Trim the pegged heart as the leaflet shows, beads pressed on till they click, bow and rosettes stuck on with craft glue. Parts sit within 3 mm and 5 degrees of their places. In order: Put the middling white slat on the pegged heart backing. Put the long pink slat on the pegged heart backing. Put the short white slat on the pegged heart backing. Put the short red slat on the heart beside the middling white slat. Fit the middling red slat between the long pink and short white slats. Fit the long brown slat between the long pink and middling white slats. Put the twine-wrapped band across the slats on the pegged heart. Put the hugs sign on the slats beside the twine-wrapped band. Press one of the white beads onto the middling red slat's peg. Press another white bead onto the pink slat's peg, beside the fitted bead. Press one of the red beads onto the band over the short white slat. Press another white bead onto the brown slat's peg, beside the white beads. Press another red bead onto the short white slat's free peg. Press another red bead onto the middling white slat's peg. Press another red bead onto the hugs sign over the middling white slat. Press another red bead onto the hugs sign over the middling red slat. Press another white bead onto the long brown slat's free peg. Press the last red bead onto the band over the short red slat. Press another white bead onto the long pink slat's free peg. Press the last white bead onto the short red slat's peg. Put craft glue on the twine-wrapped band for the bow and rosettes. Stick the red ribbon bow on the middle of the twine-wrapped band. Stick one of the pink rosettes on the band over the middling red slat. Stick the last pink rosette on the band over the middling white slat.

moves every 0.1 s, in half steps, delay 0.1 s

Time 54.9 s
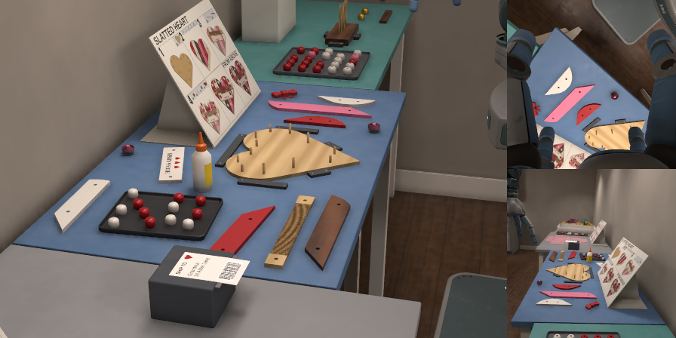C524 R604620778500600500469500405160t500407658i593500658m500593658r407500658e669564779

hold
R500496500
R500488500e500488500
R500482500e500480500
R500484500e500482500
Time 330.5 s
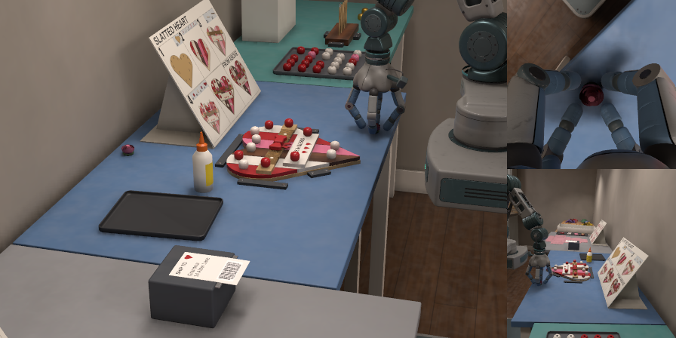C524 R574689737500600500403500524041t500469657i529500657m500529657r470500657e610566715

Rt500503501i498500501m500498501r502500501
Rt500505500i496500500m500497501r504500500
Rt500505500i495500500m500496500r505500500
Rt500505500i495500500m500495500
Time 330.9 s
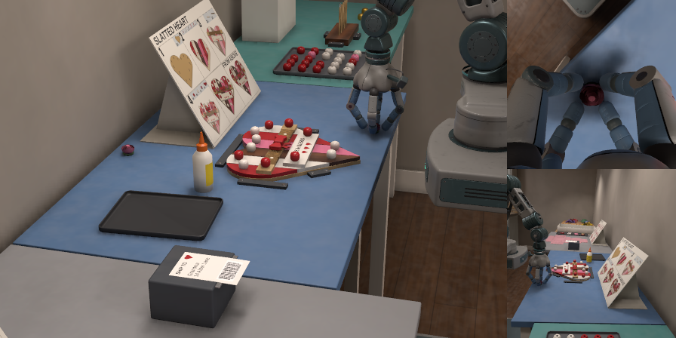C524 R574689737500600500403500524034t500473658i527500657m500526657r473500657e610566715

Rt500505500i496500500m500495500r504500500
Rt500501500i500500501m500501500r505500500
Rt500502499i497500499m500497499r503500499
Rt500505497i492500496m500492496r507500496
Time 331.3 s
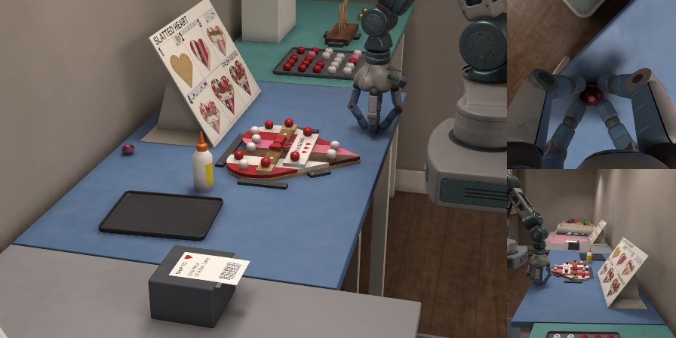C524 R574689737500600500403500524028t500477658i524500658m500524658r477500658e610566715

Rt500506497i490500495m500490496r508500496
Ri491500496
Rr507500497
hold
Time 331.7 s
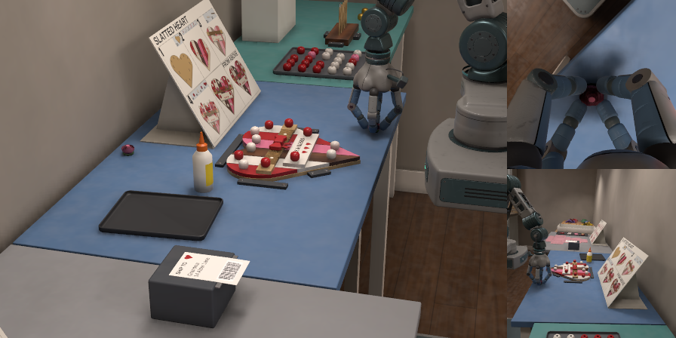C524 R574689737500600500403500524024t500479657i521500657m500522657r478500657e610566715

Ri493500497
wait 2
R498486499i492500497r507500497
R496468499500498500500
R480446492500492500500
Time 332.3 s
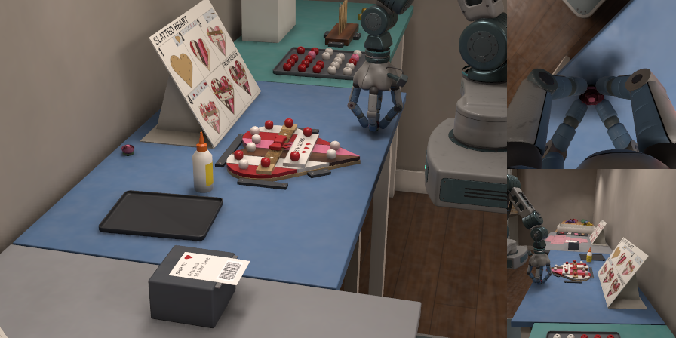C524 R573687737500600500403500524023t500479656i521500657m500521657r479500656e611565715

R457434485498482499500t500505498m500492496r507500497
R419436472498468499500i491500496m500490495r509500496
R388450462500456500500t500506498i490500495
R371466455500450500500
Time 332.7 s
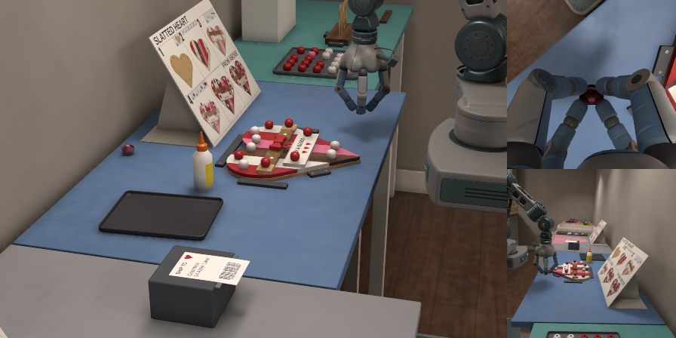C524 R562674733500600500400500507022t500480656i520500657m500521656r480500656e613563710

R369478452500448500500
R369496452500448500500
R370512454500448500500
R381520459500452500500e401534495
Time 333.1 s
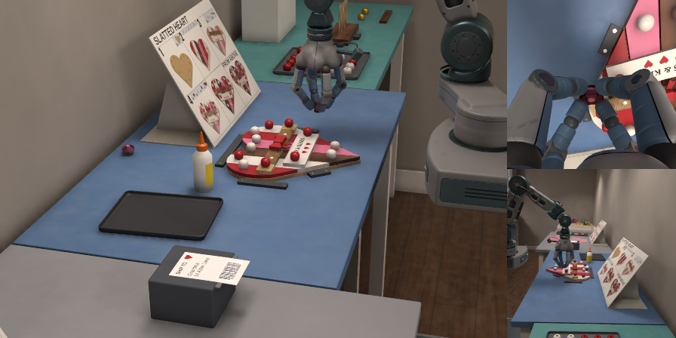C524 R535671724500600500405500470021t500480656i520500656m500520656r480500656e596566709

R402524465499460502500
R442526479501476503500
R476528490501490503500
R494518498
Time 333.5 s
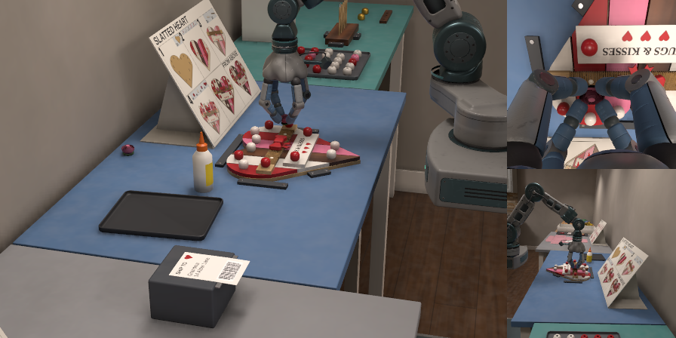C524 R517677718501600500415501448021t500480656i520500656m500520656r480500656e577572708

hold
hold
hold
R501508503
R501518503
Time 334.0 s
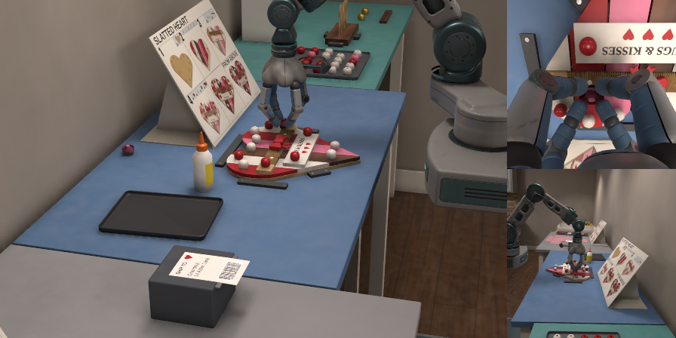C524 R517678718500600500415500448021t500480656i520500656m500520656r480500656e576573708

R502520501
R502518501
R502514501
R500510500
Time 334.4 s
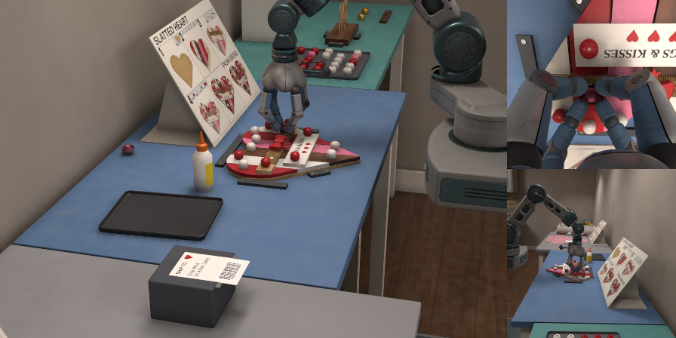C524 R517682718500600500415500448021t500480656i520500656m500520656r480500656e575574709

R500504500
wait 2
Rt500503499i496500498m500496498r504500498
Rt500499500i501500500m500501500r499500500
Rt500498500i502500500m500502500r498500500
Rt500496500i504500500m500504500r496500500
Rt500495500i504500500m500504500r496500500
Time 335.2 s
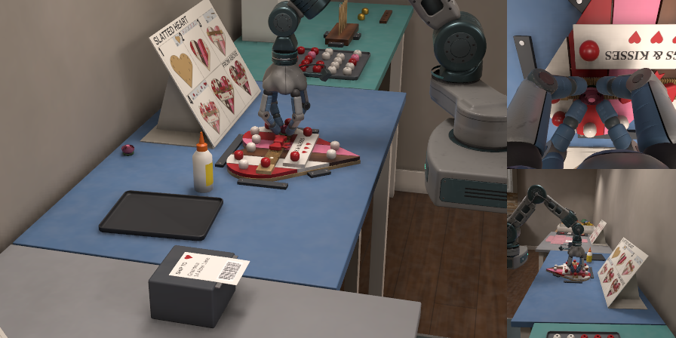C524 R517683718500600500415500448025t500479657i522500656m500522656r478500656e574574709

hold
Rt500497500i503500500r497500500
Rt500498501i503500501m500502501r497500501
Rt500498501m500502501
Ri502500501m500503501r498500501
Rt500499500
hold
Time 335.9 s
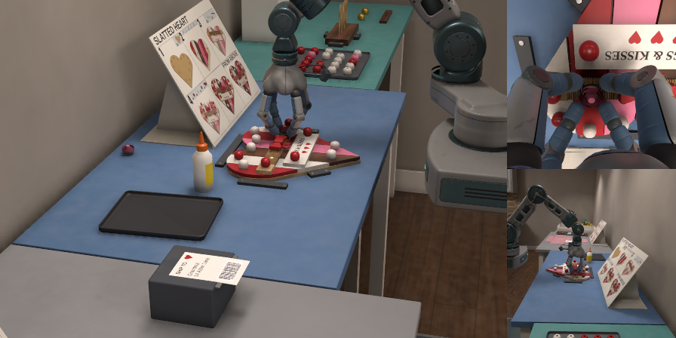C524 R517683718500600500415500448036t500472657i527500657m500528657r472500657e574574709

Ri501500500
R500498500
R500488500
R500474500t500494500i506500500m500506500r493500500
R500450500t500493500i507500500m500507500r492500500
R500436500
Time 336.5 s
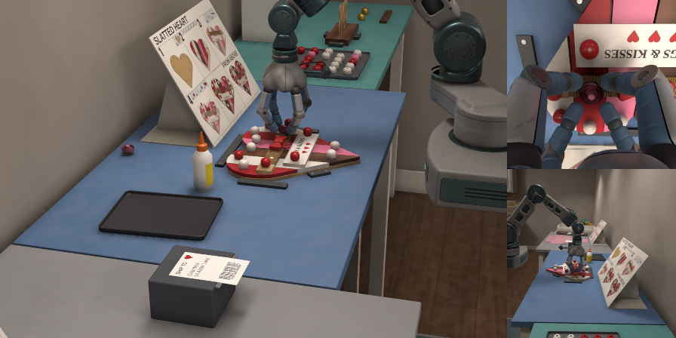C524 R517680718500600500415500448039t500471657i529500657m500529657r471500657e575573708

R500444500t500497500
R500462500
R500482500
R500494500
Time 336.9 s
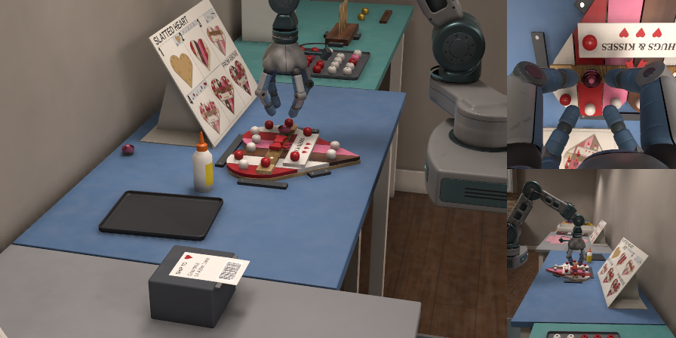C524 R517669718500600500415500448051t500465657i535500657m500535657r465500657e580570707

hold
hold
hold
B504500500
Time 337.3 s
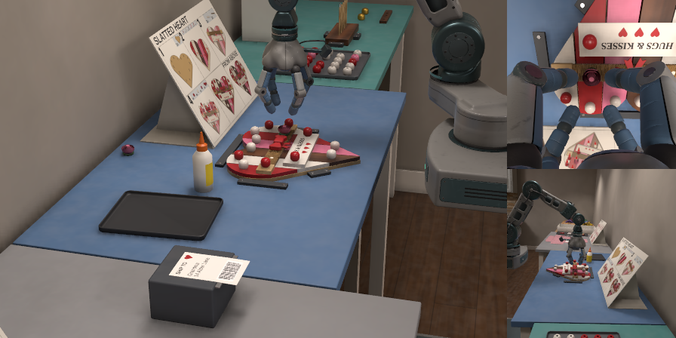C524 R517669718500600500415500448052t500465657i535500657m500535657r464500657e580570707

B516500500
B532500500
B544500500
B550500500
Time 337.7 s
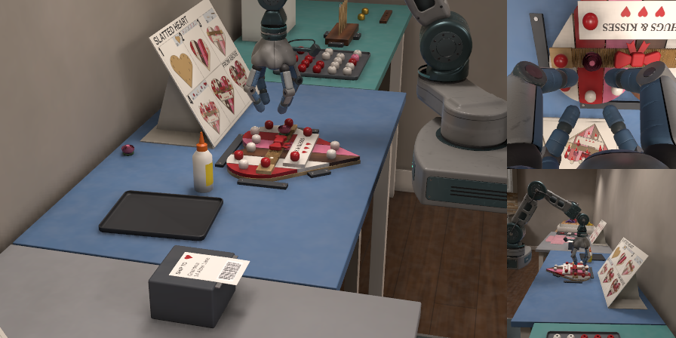C524 R508669720500600500415500448052t500465657i535500657m500535657r464500657e574570709

B548500500
B540500500
B527500500
B512500500
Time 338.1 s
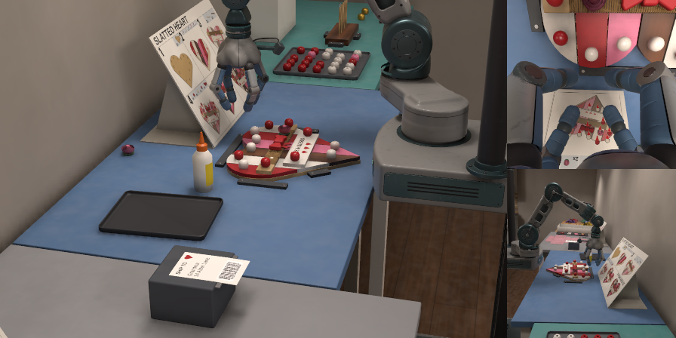C524 R489669726500600500415500448052t500465657i535500657m500535657r464500657e554570715

hold
hold
hold
R498500499
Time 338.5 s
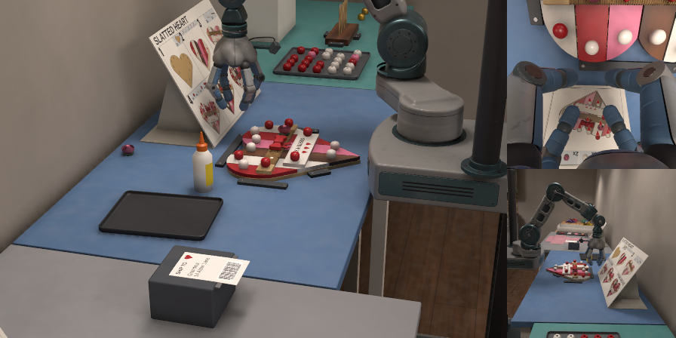C524 R488669726500600500415500448052t500465657i535500657m500535657r464500657e551570715

R496494490
R486486475
R473474450
R460464428
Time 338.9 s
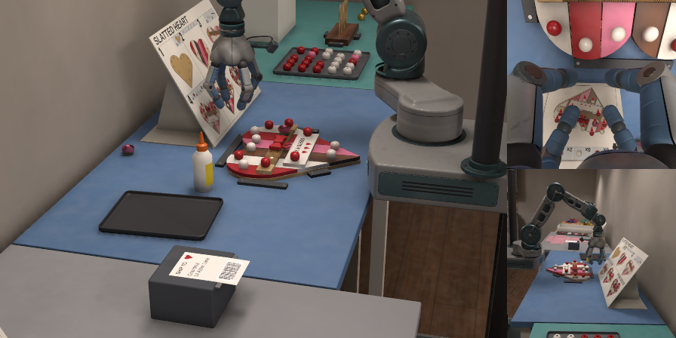C524 R486667722500600500415500448052t500465657i535500657m500535657r464500657e551569714

R441460412
R421462406
R403476414
R389492428
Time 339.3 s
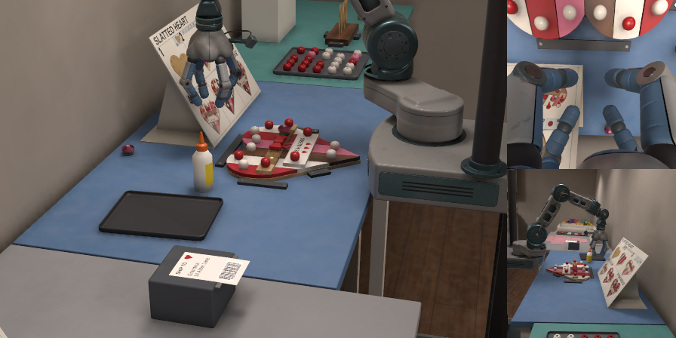C524 R473659704500600500415500448052t500465657i535500657m500535657r464500657e543570707

R379518454
R373538479
R377556507
R385566525
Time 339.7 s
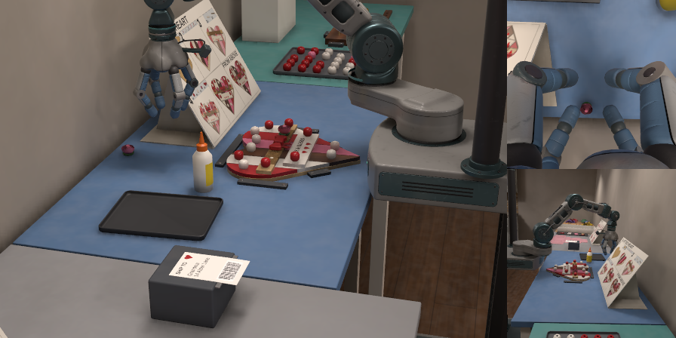C524 R447663696501600500415501448052t500465657i535500657m500535657r464500657e520580699

R400566535
R419560536
R443544529
R465528518
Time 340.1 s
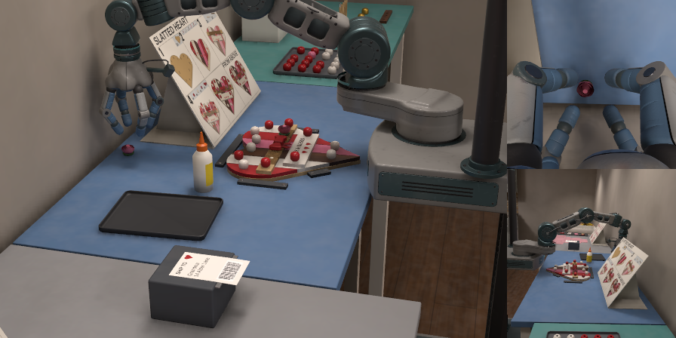C524 R428676702501600500415501448052t500465657i535500657m500535657r464500657e500598698

R483512510
hold
hold
hold
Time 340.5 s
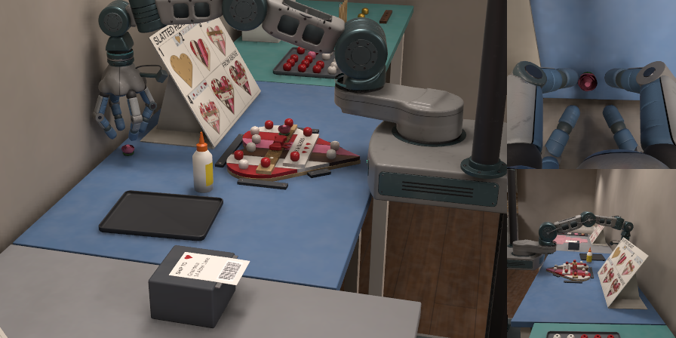C524 R425678704500600500415500448052t500465657i535500657m500535657r464500657e496605697

hold
R499514504t500501500i498500500m500498500r502500500
R497528507t500505499i493500498m500493498r507500498e497522507
R496540509t500501500i498500500m500498500r501500500
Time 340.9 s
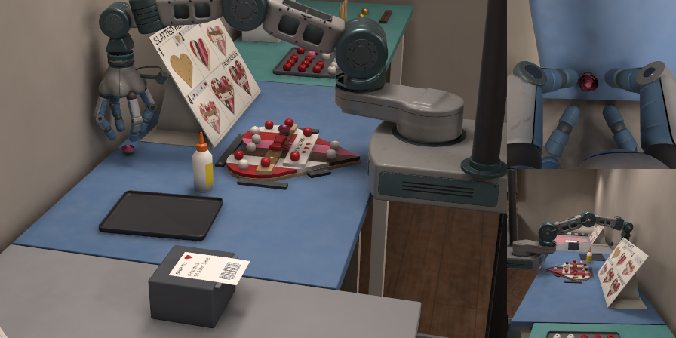C524 R425680705500600500415500448050t500465657i534500657m500534657r465500657e496605697

R498544510t500504499i494500499m500494499r505500499
R498538506t500501500i500500501m500500501r500500501
R499528502t500504499i495500499m500495499r505500499
R500514500t500500501i500500501m500499500r500500501
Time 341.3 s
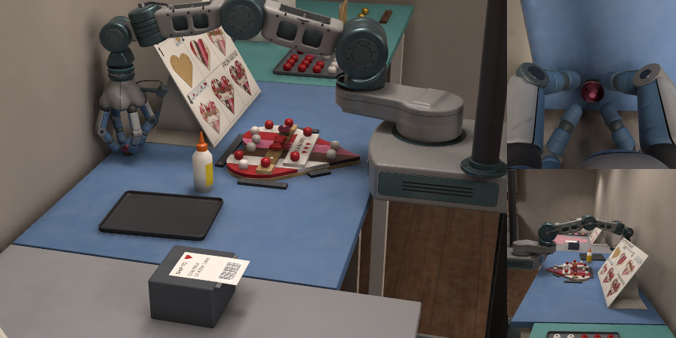C524 R424688706500600500415500448042t500469657i530500657m500530657r469500657e495610699

Rt500503499i495500498m500494498r505500498
Rt500499501i503500501m500503501r498500501
Rt500504501i497500501m500498501r503500501
Rt500503501
Rt500505501m500497501r503500501
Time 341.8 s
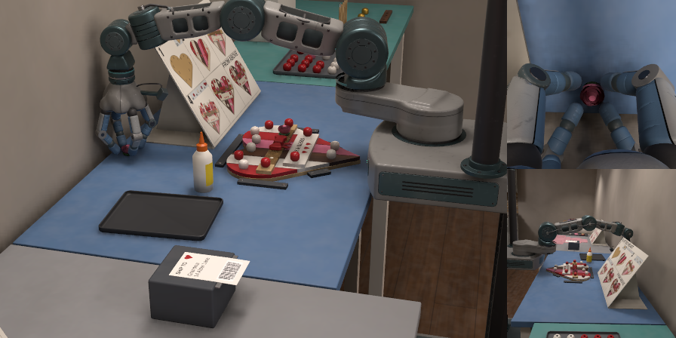C524 R424689706500600500415500448039t500470657i529500657m500528657r471500657e495610699

Rt500506500i495500500m500496500r505500500
Rt500506500i495500500m500495500r505500500
Rt500506500i495500500m500495500r505500500
Rt500501500i497500500m500498500r502500500
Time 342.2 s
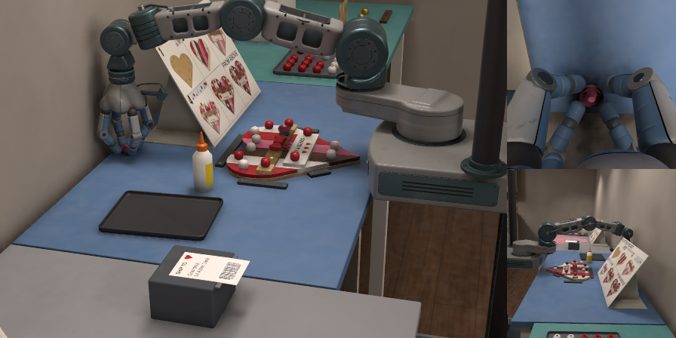C524 R424689706500600500415500448028t500477658i524500658m500524657r475500658e495610699

Rt500504498i495500498m500496498r505500498
Rt500506496i490500495m500491495r510500495
Rt500509496i487500494m500488494r513500494
Rt500508496i488500494
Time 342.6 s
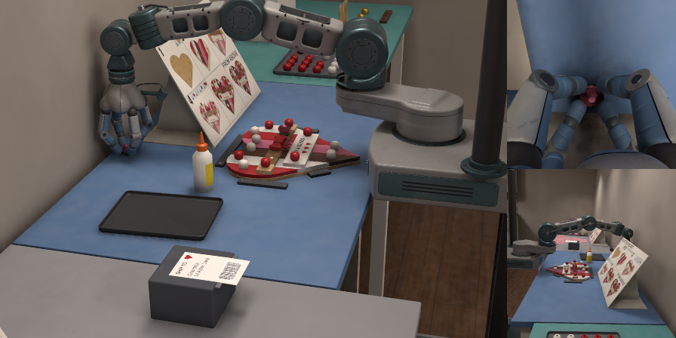C524 R424689706500600500415500448024t500479657i522500657m500523657r477500657e495610699

Rr511500495
hold
hold
R500486500
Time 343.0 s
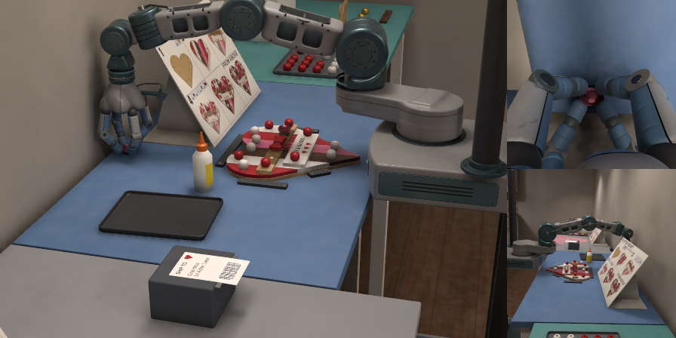C524 R424689706500600500415500448021t500481656i520500656m500521656r479500657e495610699

R503470499
R520452487
R543444472
R576454451
